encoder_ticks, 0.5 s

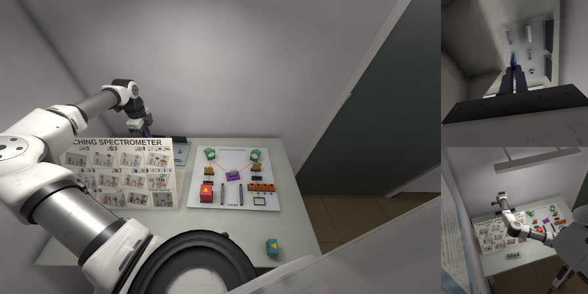R joints -48 107 105 80 70 79 -94, 827 104 167, 0 0 -100, 92 -40 0, 7. Torso joints 686. Base. Head -20 48. Camera 244 -27 656, 63 -23 -74, -34 -94 0
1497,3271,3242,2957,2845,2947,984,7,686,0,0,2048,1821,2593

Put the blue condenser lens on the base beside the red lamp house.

1569,3289,3182,3092,2857,2964,760,0,686,0,0,2048,1820,2593
